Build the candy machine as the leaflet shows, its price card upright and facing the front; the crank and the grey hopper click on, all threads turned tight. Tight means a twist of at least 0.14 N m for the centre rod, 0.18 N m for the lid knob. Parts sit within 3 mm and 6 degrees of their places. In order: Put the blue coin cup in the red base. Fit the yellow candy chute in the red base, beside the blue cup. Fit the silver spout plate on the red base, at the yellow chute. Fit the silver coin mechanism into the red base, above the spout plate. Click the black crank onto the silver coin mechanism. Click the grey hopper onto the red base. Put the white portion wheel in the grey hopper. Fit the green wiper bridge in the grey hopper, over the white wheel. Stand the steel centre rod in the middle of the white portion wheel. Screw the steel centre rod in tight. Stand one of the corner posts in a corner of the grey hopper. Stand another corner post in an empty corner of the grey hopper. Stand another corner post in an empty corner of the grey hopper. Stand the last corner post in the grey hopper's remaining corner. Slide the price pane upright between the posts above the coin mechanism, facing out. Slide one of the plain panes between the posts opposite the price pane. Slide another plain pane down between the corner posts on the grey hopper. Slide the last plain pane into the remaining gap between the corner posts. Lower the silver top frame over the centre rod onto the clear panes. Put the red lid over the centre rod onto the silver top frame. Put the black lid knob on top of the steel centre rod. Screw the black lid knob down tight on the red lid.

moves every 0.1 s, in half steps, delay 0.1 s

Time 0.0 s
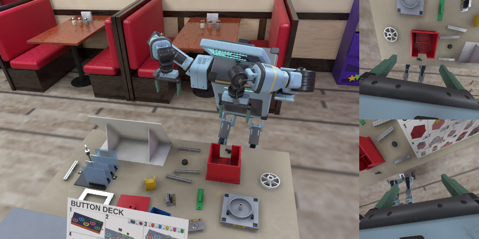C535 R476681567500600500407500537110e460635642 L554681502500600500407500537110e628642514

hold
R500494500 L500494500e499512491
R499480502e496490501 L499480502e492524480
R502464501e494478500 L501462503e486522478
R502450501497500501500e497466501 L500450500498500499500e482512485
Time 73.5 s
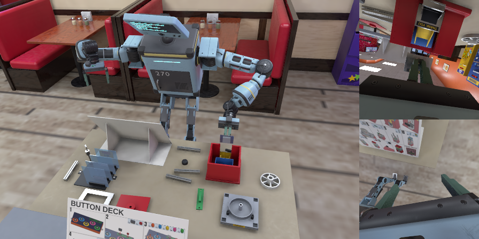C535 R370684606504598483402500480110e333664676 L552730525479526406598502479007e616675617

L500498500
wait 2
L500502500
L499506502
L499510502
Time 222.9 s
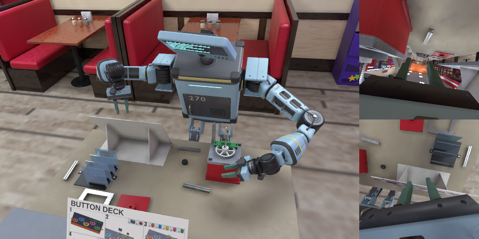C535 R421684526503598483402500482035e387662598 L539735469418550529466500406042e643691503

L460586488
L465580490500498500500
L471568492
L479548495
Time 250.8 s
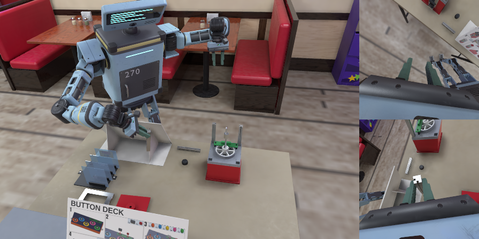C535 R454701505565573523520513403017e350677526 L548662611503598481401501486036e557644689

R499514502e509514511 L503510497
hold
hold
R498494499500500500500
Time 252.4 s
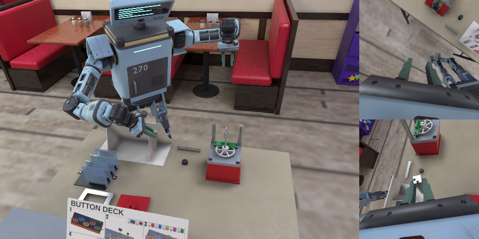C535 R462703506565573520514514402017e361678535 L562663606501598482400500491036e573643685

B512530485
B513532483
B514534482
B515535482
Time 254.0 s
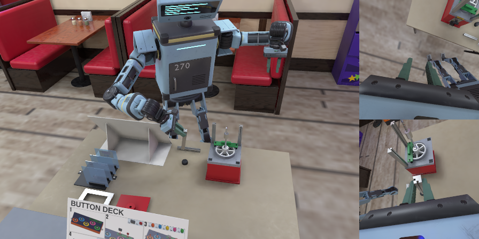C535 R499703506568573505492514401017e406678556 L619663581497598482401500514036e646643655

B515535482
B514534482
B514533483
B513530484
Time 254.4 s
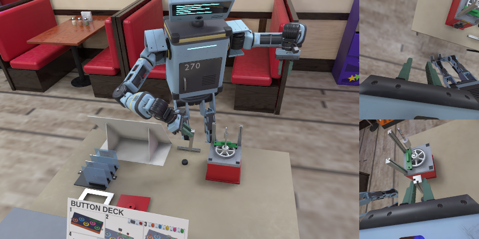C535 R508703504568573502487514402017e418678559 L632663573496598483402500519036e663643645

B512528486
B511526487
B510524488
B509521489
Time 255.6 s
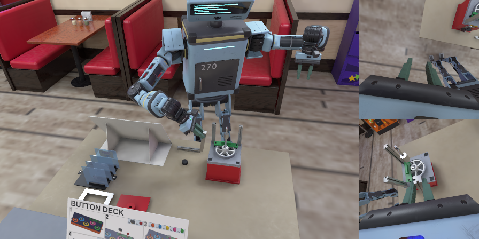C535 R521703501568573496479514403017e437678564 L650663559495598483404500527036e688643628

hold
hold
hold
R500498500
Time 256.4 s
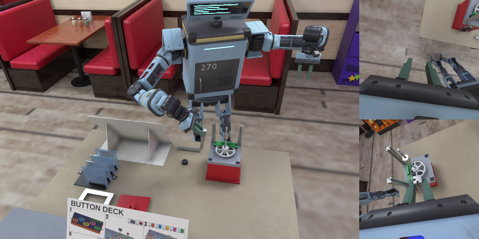C535 R521699501568573496479514403017e437677563 L650663559495598483404500527036e689643628

R500406500
R500396500
R503392497
R508396490
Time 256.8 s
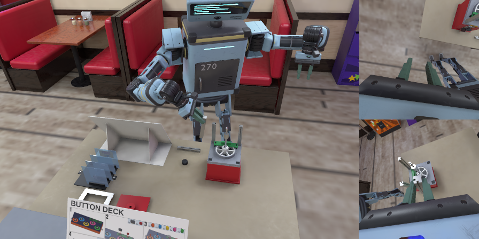C535 R521679501568573496479514403017e438670559 L650663559495598483404500527036e689643628

R520412477
R534432461
R549458443
R560478430
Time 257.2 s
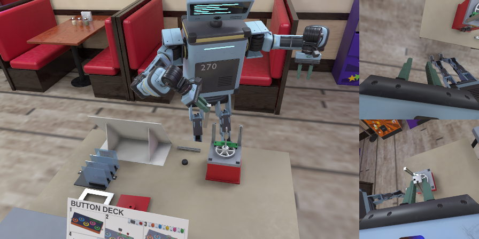C535 R526661495568573497479515403017e446660551 L650663560495598483404500527036e689643628

R569490426
R574498430500502500500
R577506452
R575516477e559486488
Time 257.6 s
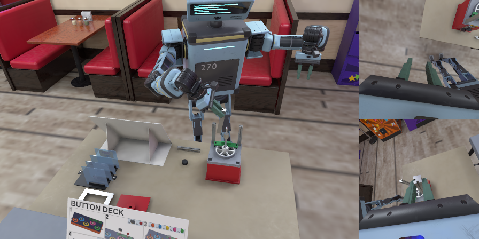C535 R541659480568573497479516403017e465652543 L650663559495598483404500527036e689643628

R562536498498502499500e532510498
R547558512e511534504
R529580514
R514600509
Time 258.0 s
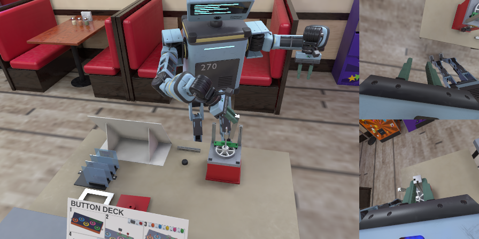C535 R554668480568573496479515403017e474654542 L650663560495598483404500527036e689643628

R505606504
R501606503
R497598501
R500584500
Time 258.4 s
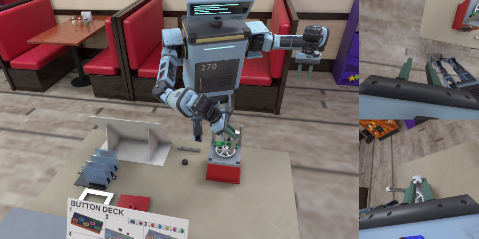C535 R555691481568573496479515403017e473666544 L650663559495598483404500527036e689643628

R500560500
R500538500
R500518500
hold
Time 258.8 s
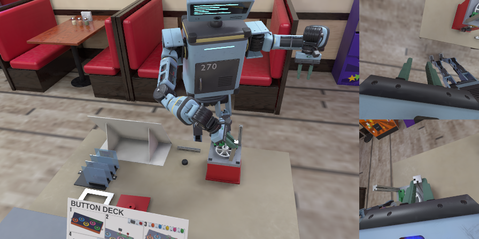C535 R555703481568573496479515403017e474673547 L650663559495598483404500527036e689643628

hold
hold
R504500499
R513500500
R523504501499502502500
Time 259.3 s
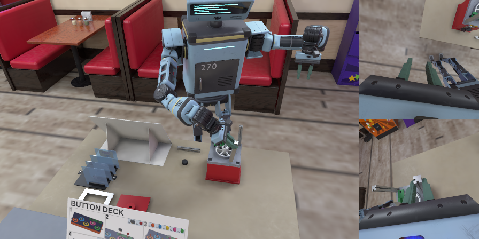C535 R555703481568573496479515403017e474673547 L650663559495598483404500527036e689643628

R529506501
R530508500
R526508498499500502500
R517508499
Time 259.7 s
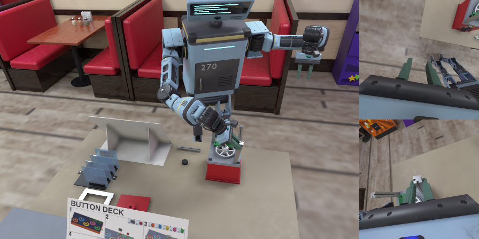C535 R561705481567574495478514404017e479673546 L650663559495598483404500527036e689643628

R510508501
R504508499
R501506496
R502502494
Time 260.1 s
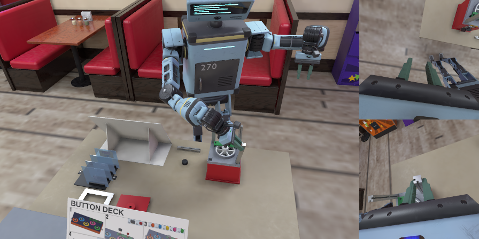C535 R563707481567574495478514404017e481673546 L650663559495598483404500527036e689643628

R504500493
R506500494498500499500
R504500495
R501500498493500496500
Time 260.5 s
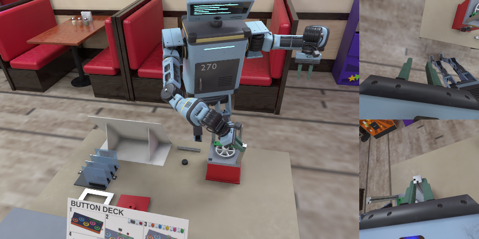C535 R564707480567574495478514404017e483672546 L650663559495598483404500527036e689643628

R497500501488500492500e470516507
R494502506484502490500
R490502509482502490500
R489504513480500489500
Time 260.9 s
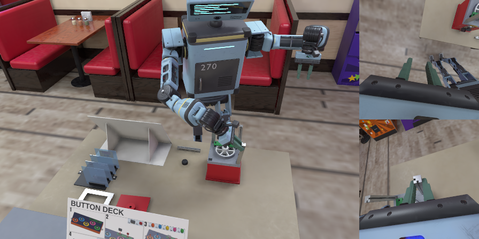C535 R563707481570571490478509403017e479675547 L650663560495598483404500527036e689643628

R489506513482500490500
R490506511487500494500
R493504508491500495500
R494506504
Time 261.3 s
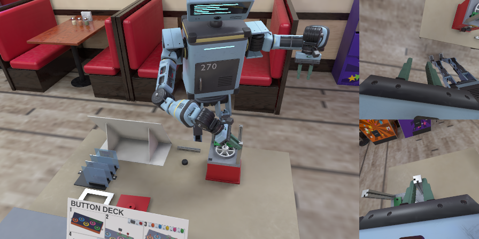C535 R561708484574565484478500402017e470681551 L650663559495598483404500527036e689643628

R495508502
R497508501
R497508501
hold
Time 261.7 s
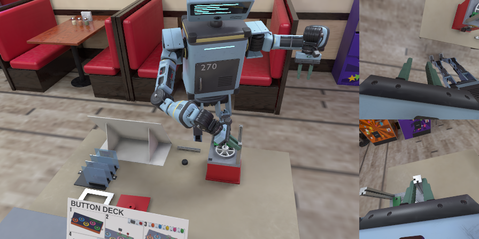C535 R561709485575564483478499402017e469683552 L650663559495598483404500527036e689643628

hold
hold
R500502500501500503519
hold
hold
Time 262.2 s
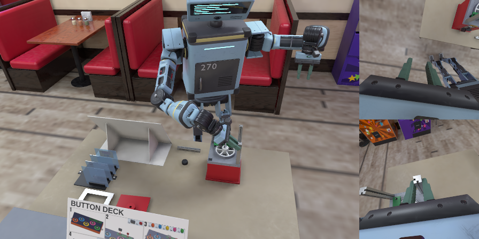C535 R561710485575564483478499402021e469683552 L650663559495598483404500527036e689643628

R500498500
R496496501
R489490502
R479480506
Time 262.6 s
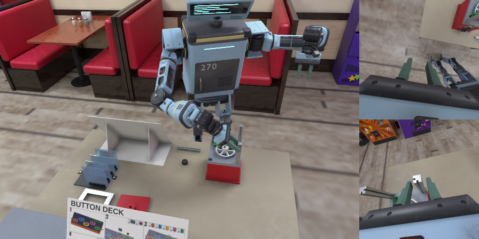C535 R560710485575564483478499402036e468683552 L650663559495598483404500527036e689643628

R468470508
R464470507
R473478506
R485488506500500500500
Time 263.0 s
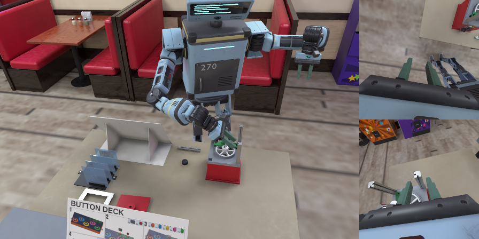C535 R554704486575564483478499402036e462681553 L650663559495598483404500527036e689643628

R495494502
hold
hold
R500488500
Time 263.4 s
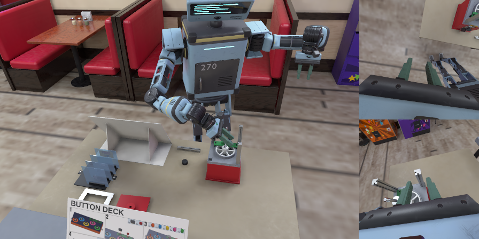C535 R552702487574564483478499402036e460681553 L650663559495598483404500527036e689643628

R500472500
R497452503499500502500
R492440510501500504500
R479440525502500511500
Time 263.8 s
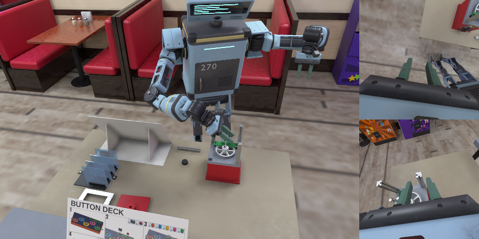C535 R552697487574565483478499402036e460679552 L650663559495598483404500527036e689643628

R466450543504500518503e464460494
R453470564507500528500e454460499
R441490579510500533500
R434502589511500537500
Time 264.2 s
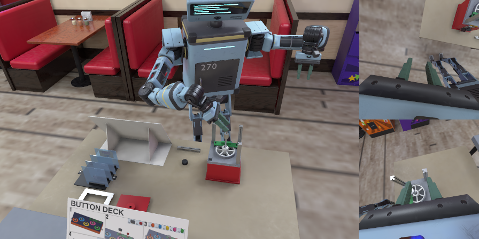C535 R545686496565574484478499402039e453671551 L650663559495598483404500527036e689643628

R428504594510500539500
R426506593509500541500
R426506593511500542500
R427506596512500540500
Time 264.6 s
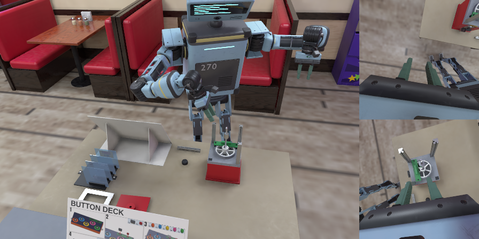C535 R531687515542590489477499403039e443665554 L650663559495598483404500527036e689643628

R428506594512500540500e471470509
R432516587511500537500e472460507
R440526577509500535503e474462508
R454550560508500526500e482488511
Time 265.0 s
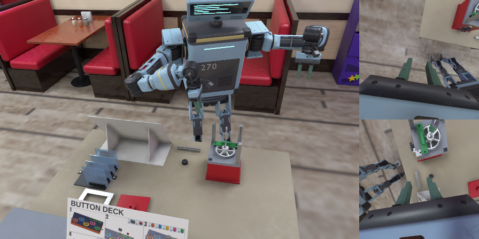C535 R516688535515599496477499403039e436659556 L650663559495598483404500527036e689643628

R469568540507500517500
R484592522505500510500
R493602508
R499608502
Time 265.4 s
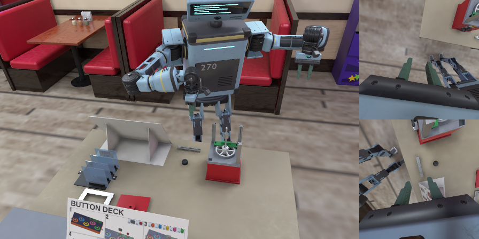C535 R508702544500600500477500403042e433661559 L650663559495598483404500527036e689643628

R500608500
R500610500
R500610500
R500610500e507538515
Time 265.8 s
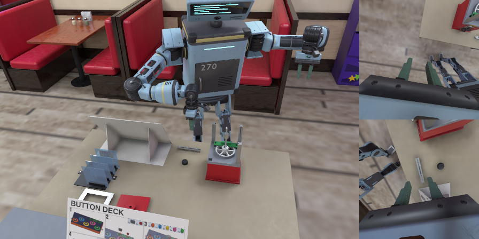C535 R508726545500600500477500403042e433671563 L650663559495598483404500527036e689643628

R500608500
R500596500
R499584502
R500558500
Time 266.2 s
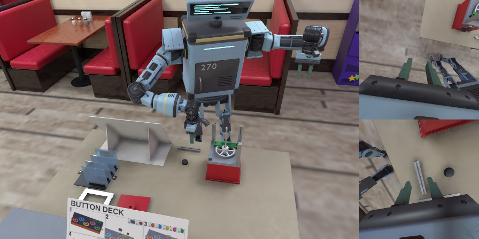C535 R508749545500600500477500403042e435679566 L650663559495598483404500527036e689643628

R502536501
R501518498
R500506500
hold
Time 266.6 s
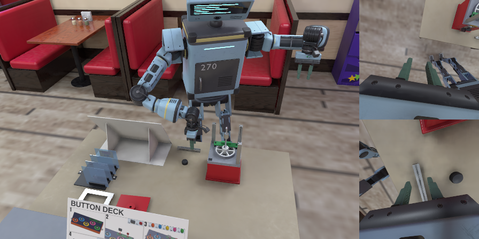C535 R508758545500600500477500403042e437683567 L650663559495598483404500527036e689643628

hold
R500508500
R501518498500498500500
R503530499
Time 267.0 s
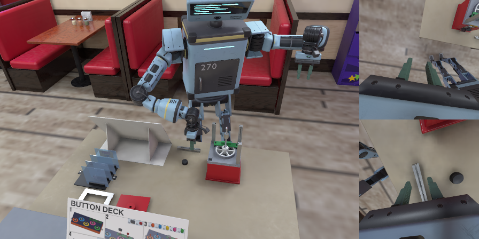C535 R508760545500600500477500403042e437684568 L650663559495598483404500527036e689643628

R503534499497498501500
R500528500
R500518500
R501510498
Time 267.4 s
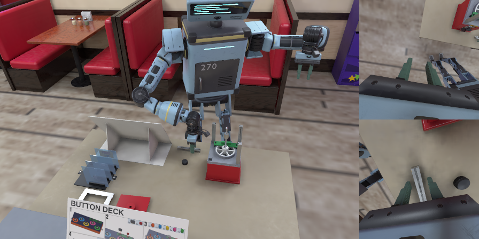C535 R508766544499600499478499402042e439686568 L650663559495598483404500527036e689643628

R500504500
hold
R500500500500500500460
R500500500500500500460
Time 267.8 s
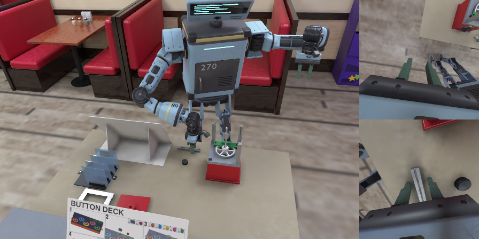C535 R508767544500600499478499402040e439687568 L650663559495598483404500527036e689643628

R500500500500500500468
hold
R500498500
R500492500
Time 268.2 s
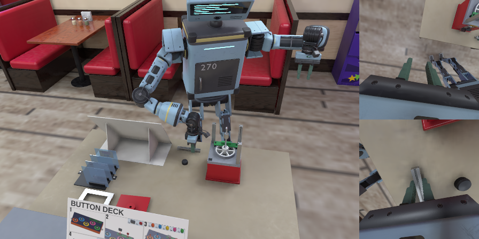C535 R508767544500600499478499402017e439687568 L650663559495598483404500527036e689643628

R500484500
R500474500
R500468500
R500472500
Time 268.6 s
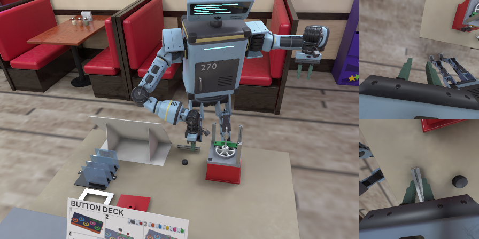C535 R508762544500600499478498402017e438685568 L650663559495598483404500527036e689643628

R500480500
hold
hold
hold
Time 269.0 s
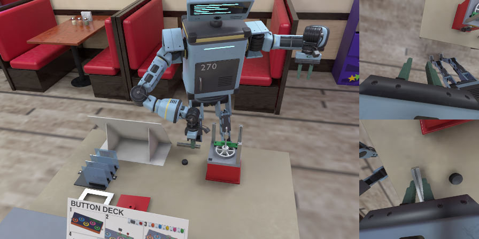C535 R508759544500600499478499402017e437684568 L650663559495598483404500527036e689643628

R496498499501508498500
R494498498501520498500e494494500
R489498496503534499500
R485498495503546499500
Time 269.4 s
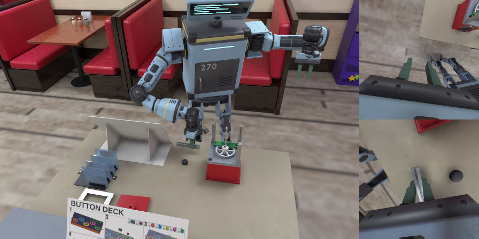C535 R508759544500600499469499405017e436684568 L650663559495598483404500527036e689643628

R479498495503558497500
R477500494503564497500
R477500492503568497500
R477500494503568497500
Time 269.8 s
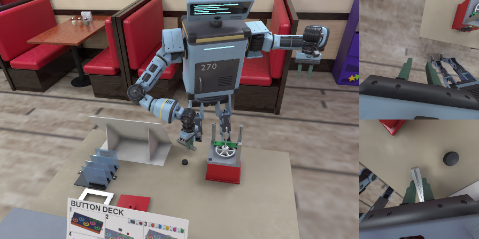C535 R503759543503600501431503428017e433684571 L650663559495598483404500527036e689643628

R479498495503562497500
R483498494503552497500
R487498495503538497500
R492500497503524499500
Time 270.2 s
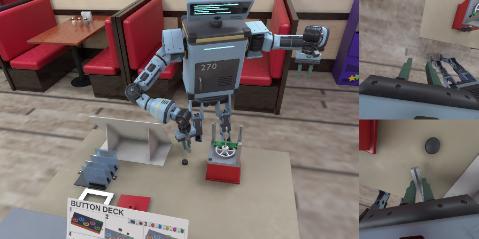C535 R499759541506600502407506463017e429684575 L650663559495598483404500527036e689643628

R496500499500512500500
R498500499500504500500
hold
hold
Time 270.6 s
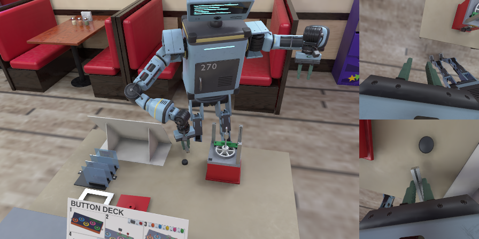C535 R498759541507600502404507471017e428685576 L650663559495598483404500527036e689643628

R500504500
R500512500
R502520501
R500526500
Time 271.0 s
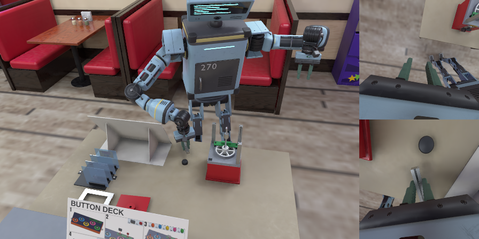C535 R498760541507600502405507471017e429685576 L650663559495598483404500527036e689643628

R500524500
R499520502e505502498
R502514501
R501510498
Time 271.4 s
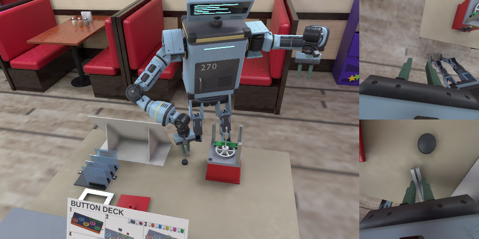C535 R498765541507600502405507471017e430687576 L650663559495598483404500527036e689643628

R500508500
R499504502
hold
R500500500
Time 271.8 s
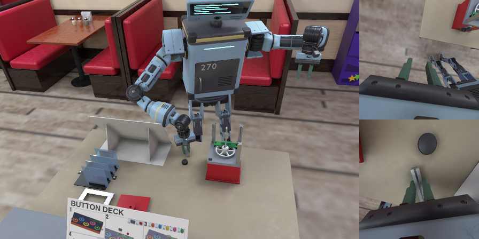C535 R498767541507600502405507471017e431687576 L650663559495598483404500527036e689643628

hold
hold
R500502500500500500519
hold
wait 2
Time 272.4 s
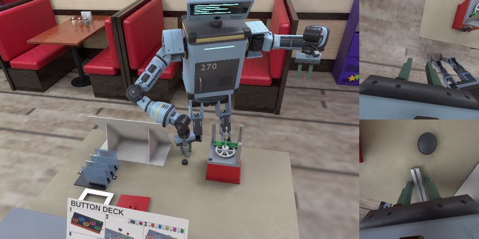C535 R498767541506600502405507471036e431687576 L650663559495598483404500527036e689643628

R500496500
R500490500
R498480499
R498470499
